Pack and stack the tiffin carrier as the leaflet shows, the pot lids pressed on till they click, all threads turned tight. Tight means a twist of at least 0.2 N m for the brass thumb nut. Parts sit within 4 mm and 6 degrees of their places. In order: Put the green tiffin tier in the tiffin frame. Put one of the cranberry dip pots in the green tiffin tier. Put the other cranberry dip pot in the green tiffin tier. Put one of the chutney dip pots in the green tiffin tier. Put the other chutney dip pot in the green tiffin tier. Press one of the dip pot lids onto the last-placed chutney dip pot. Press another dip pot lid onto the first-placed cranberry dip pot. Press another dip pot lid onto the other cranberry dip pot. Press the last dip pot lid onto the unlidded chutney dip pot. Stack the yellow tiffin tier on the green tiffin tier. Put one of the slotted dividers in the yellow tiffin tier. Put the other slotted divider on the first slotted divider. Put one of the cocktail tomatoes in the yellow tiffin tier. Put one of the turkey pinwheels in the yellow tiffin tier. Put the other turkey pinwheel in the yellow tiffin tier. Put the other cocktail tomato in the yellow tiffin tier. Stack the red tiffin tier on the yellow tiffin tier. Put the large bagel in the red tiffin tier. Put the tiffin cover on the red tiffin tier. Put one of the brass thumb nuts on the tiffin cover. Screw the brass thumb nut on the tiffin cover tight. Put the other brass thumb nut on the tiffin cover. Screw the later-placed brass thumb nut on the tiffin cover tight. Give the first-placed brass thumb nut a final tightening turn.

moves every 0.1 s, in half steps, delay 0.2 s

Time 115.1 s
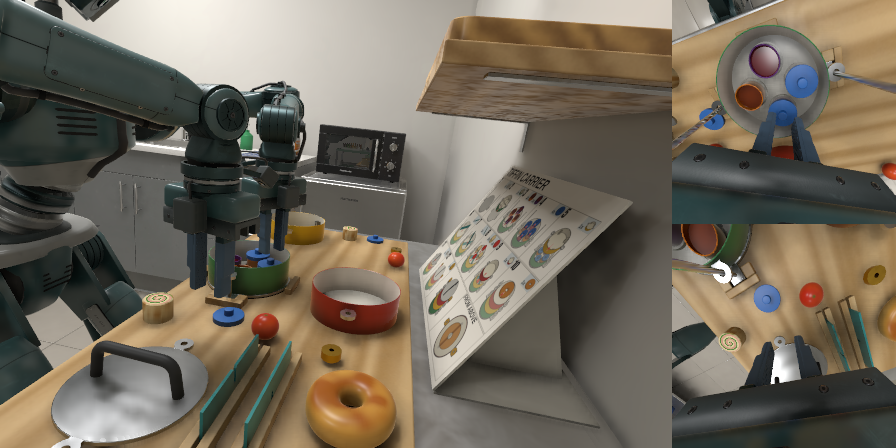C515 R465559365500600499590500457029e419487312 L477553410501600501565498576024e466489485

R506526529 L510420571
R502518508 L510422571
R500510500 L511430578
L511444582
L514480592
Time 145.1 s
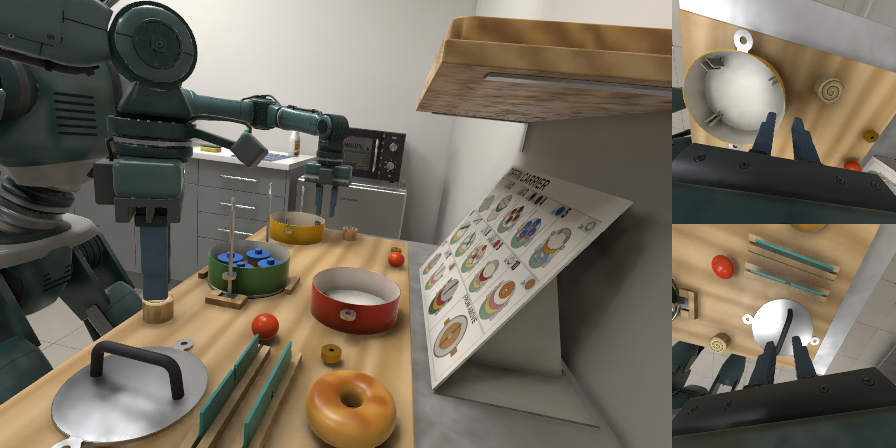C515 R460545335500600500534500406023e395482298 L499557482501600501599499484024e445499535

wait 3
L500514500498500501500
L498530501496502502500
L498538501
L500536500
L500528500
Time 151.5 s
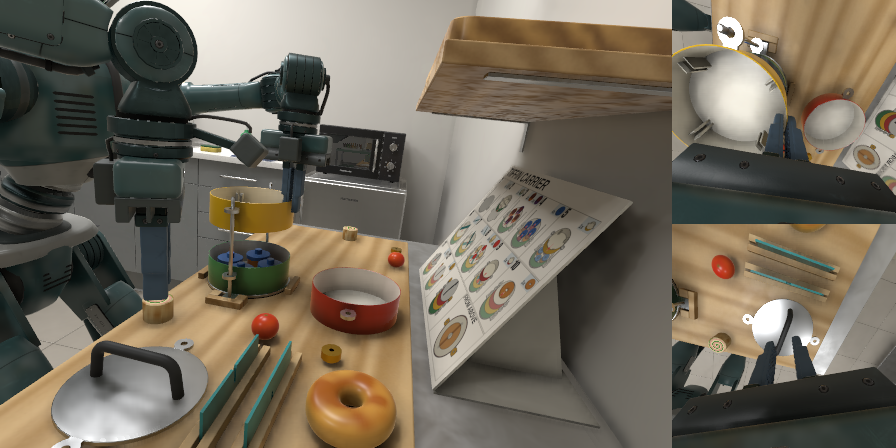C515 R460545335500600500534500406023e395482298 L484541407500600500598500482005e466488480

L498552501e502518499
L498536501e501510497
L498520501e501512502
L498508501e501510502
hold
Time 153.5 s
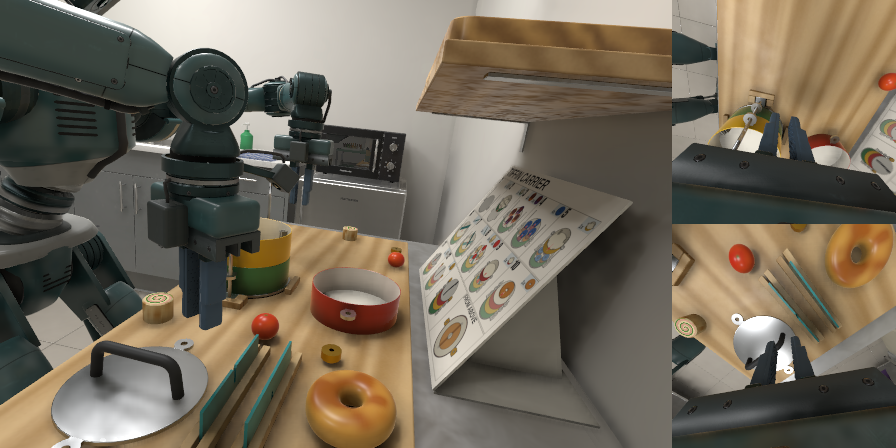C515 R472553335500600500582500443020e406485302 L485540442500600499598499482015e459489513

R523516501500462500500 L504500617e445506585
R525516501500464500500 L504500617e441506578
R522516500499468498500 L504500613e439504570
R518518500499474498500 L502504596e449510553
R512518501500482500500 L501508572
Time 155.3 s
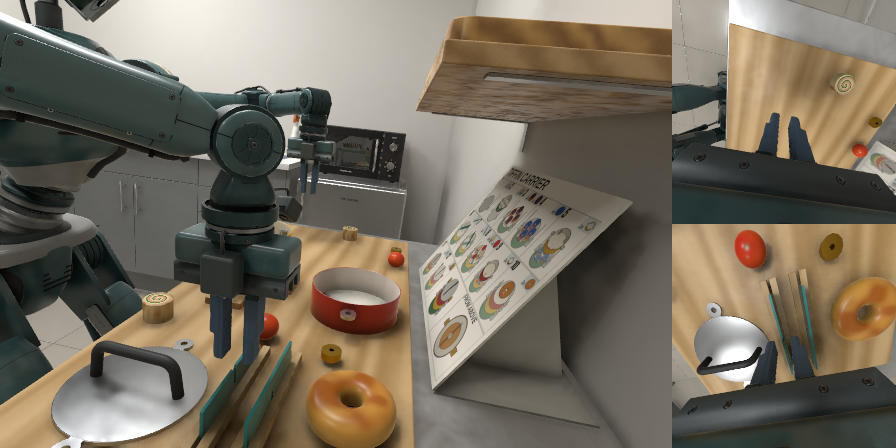C515 R479563335500600500598500481020e413490306 L486543482501600500598499482015e439493541

R500524500
R500516500
R500508500
hold
hold
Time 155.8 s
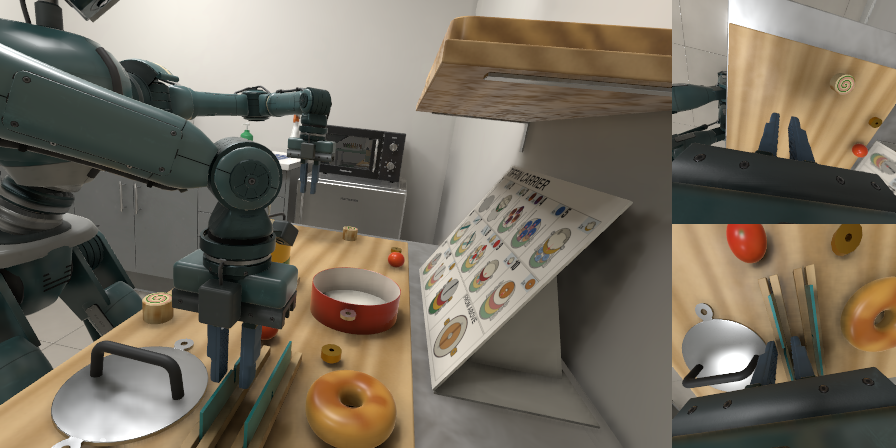C515 R479569335500600500598500482020e414493306 L486543482501600500598499482015e439493541

R500500500500500500480
hold
hold
hold
hold
hold
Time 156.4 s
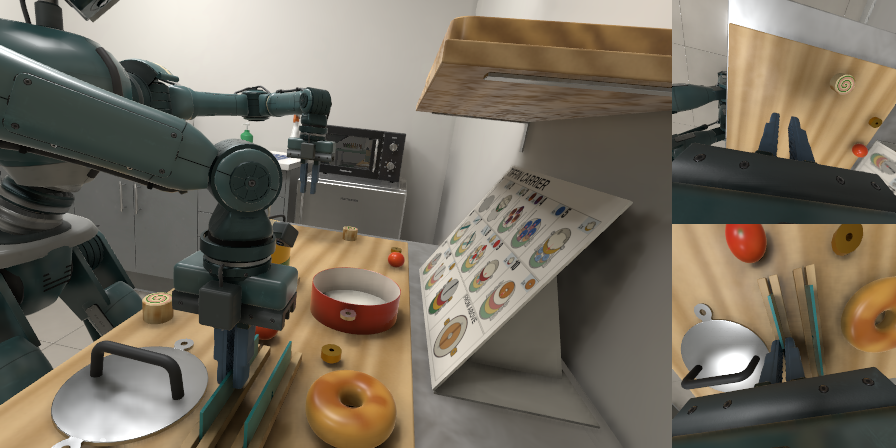C515 R479569335500600500598500482003e414493306 L486543482501600500598499482015e439493541

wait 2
R500476500
R500452504500498500500
R496432527500492500500e497466504
R490426555500484500500e503460510
R485428580500476500500e514462518
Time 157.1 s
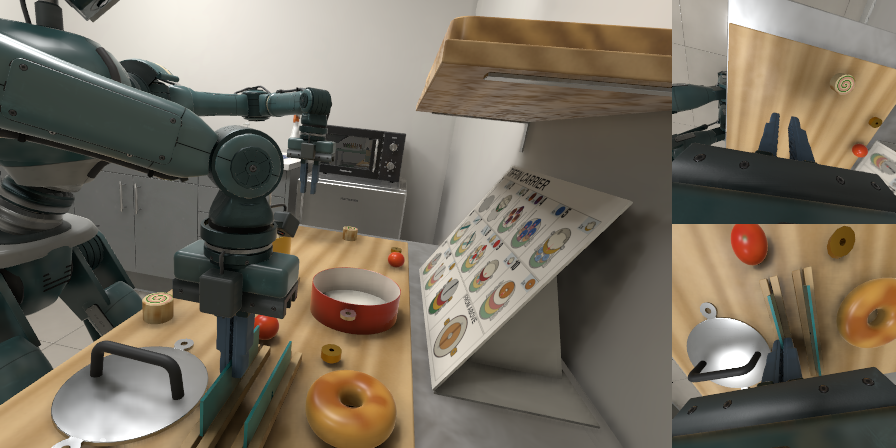C515 R479563336500600500599500483002e413489306 L486543482501600500598499482015e439493541

R482436592500472500500e522466525
R483440599500470500500
R483440599501470502500 L500502500
R482440600501470502500
R482442600500470500500
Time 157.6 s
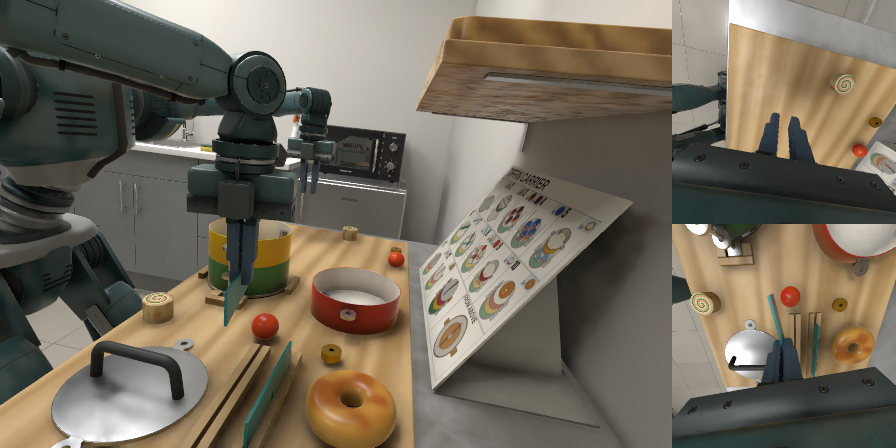C515 R475545357501600500600499506002e418480312 L486543482501600500598499482015e439493541

R484440600500470500500
R483444601500470500500e534464557
R483462603501470502500e534470561
R482486604501468502500
R482518604500468500500
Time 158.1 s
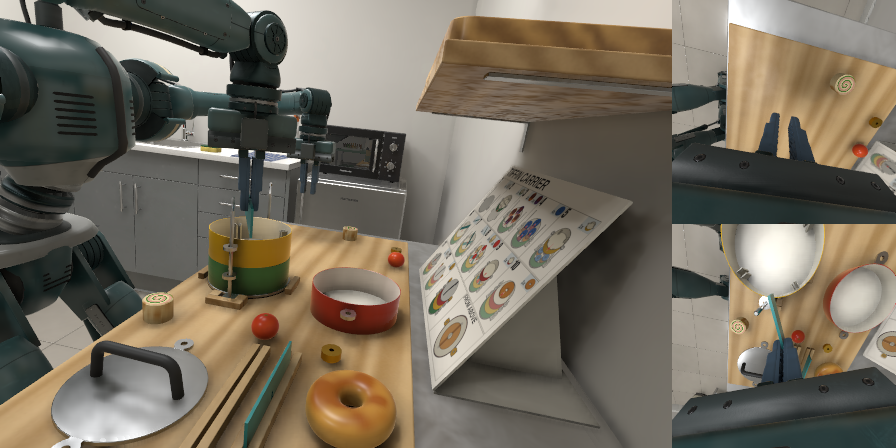C515 R471530383500600500595500532002e427471326 L487543482501600500598499482015e439493541

R483540599502470499500
R487550579502476499500
R491544556502484499500
R495534530502492499500
R498522510
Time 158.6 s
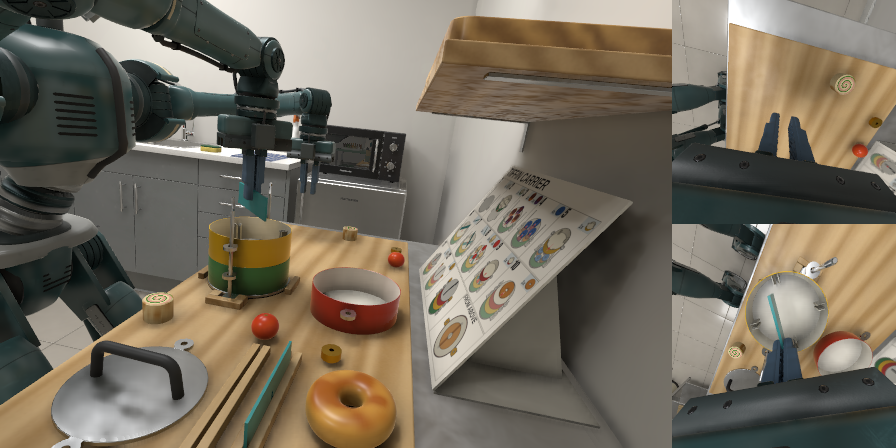C515 R467537407500600500584500555002e436475341 L487543482501600500598499482015e439494541

R500512500
hold
hold
hold
hold
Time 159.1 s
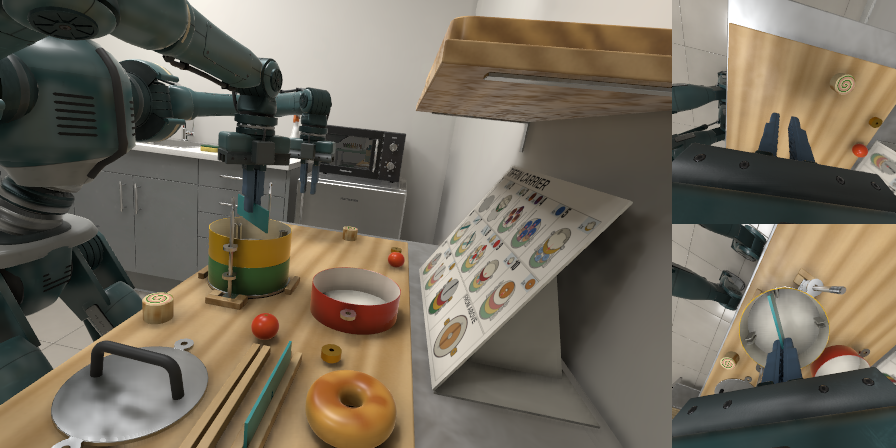C515 R467541409500600501582499557002e437476341 L486543482501600500598499482015e439494541

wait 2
R502512499498498501500
R502522499
R503526501
R500520500
R500516500
R500516500e501500502
R500520500
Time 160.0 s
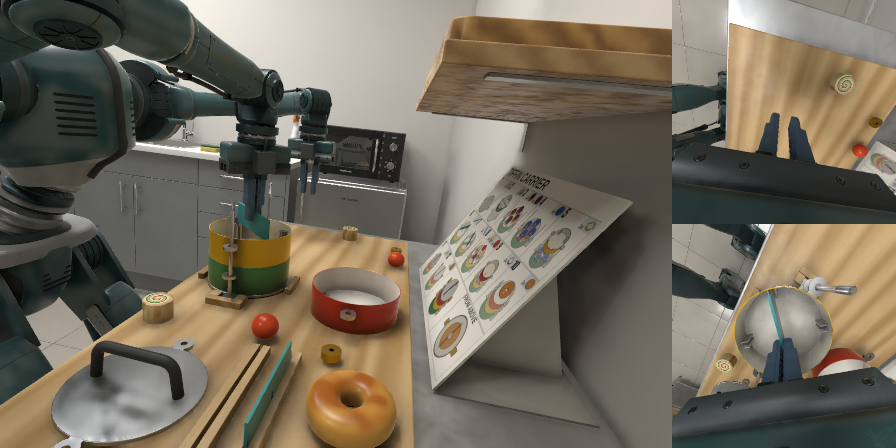C515 R467546409500600500582500557002e438479342 L486543482501600500598499482015e439494541

R500524500
R500526500
R500524500
R500520500
R500514500
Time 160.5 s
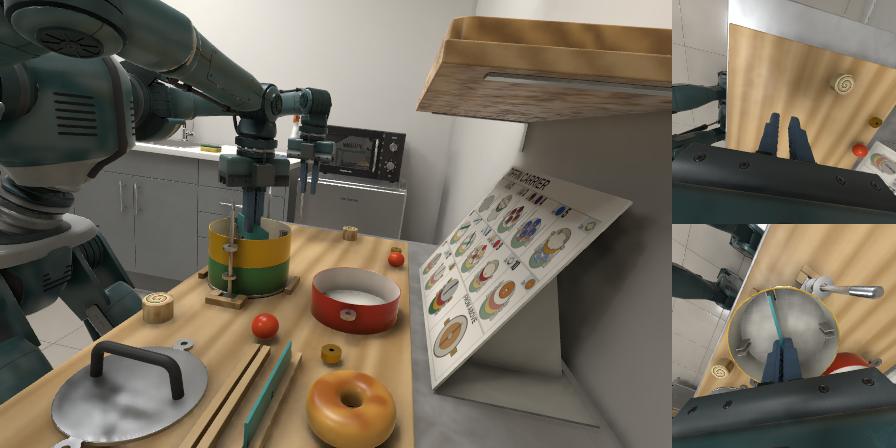C515 R467552409500600500582500557002e439481342 L486543482501600500598499482015e439494541

R500508500
hold
hold
hold
R500500500500500500511
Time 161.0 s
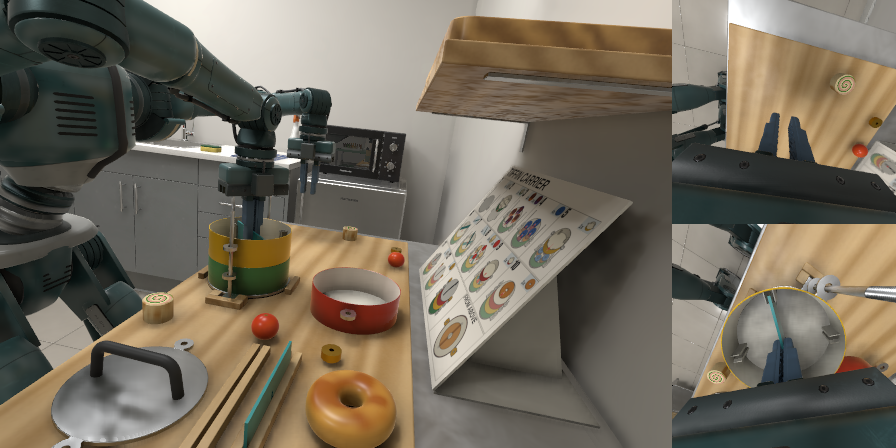C515 R467554409500600500582500557002e439482342 L486543482501600500598499482015e439494541

hold
hold
hold
R500488500
R500466500
R505444488500504500508
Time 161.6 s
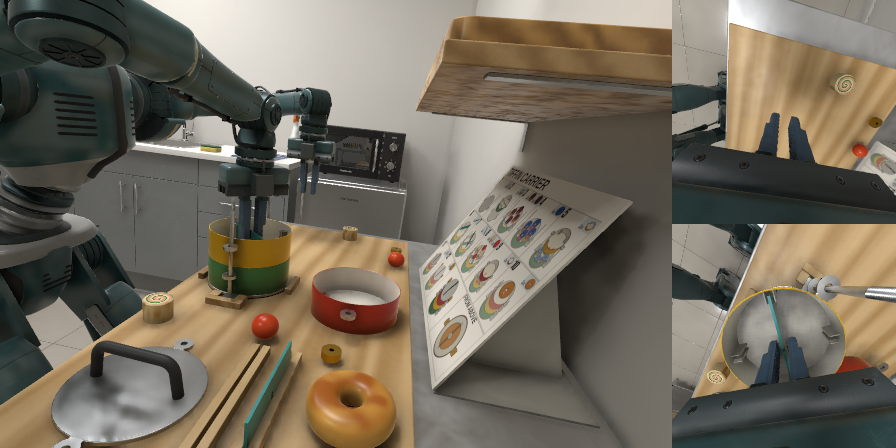C515 R467554409500600500582500557013e439481342 L486543482501600500598499482015e439494541

R512428467500510500500
R520426442500518500500
R527434421500526500500
R531458407500530500500
R533490402500532500500e465494446
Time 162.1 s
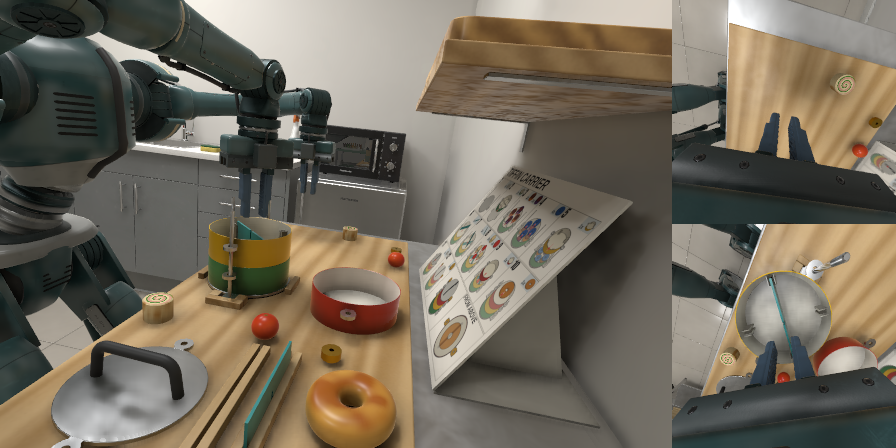C515 R470539401500600500587500550021e433475334 L486543482501600500598499482015e439494541

R534518399498534501500e470508450
R534536399498534501500e476522454
R534544399500532500500e478526457
R534546401500532500500e481528463
R533546402500532500500e483530468
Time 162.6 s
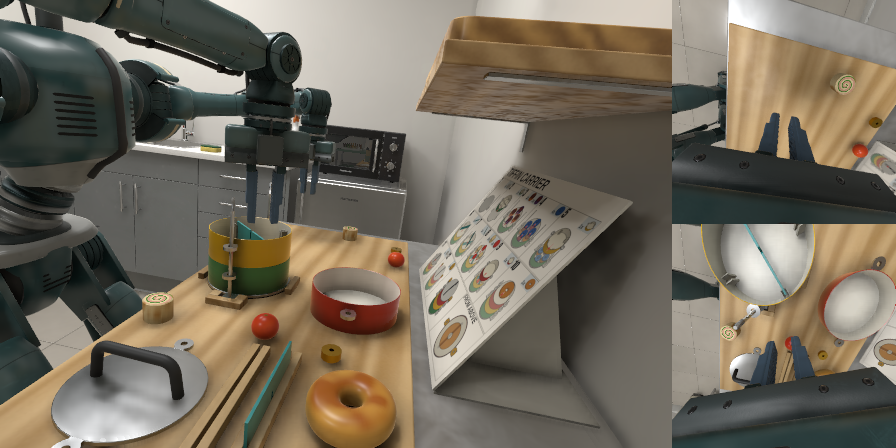C515 R478540376500600500598500522021e426478321 L487543482501600500598499482015e439493541

R533548402500532500500e485532472
R533546402499532498500e485526476
R533546402499532498500
R530542415500528500500
R524538433500520500500
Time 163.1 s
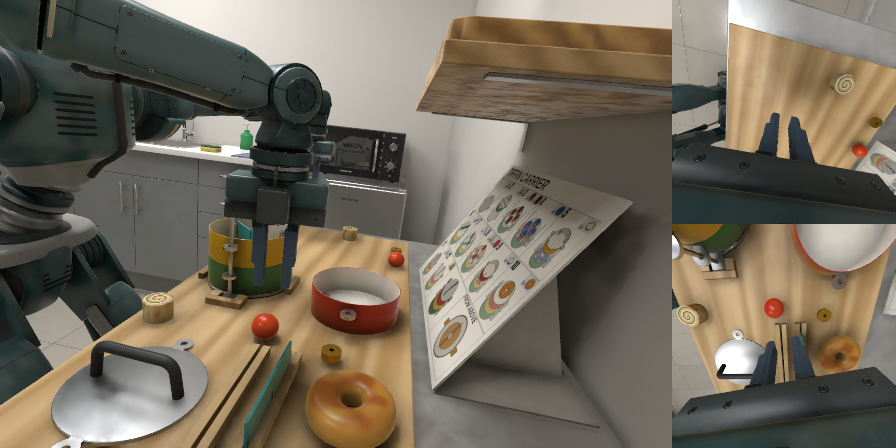C515 R487552350500600500600500493021e422485314 L486543482501600500598499482015e439494541

R515530459497514499500
R506522481
R503514496
hold
hold
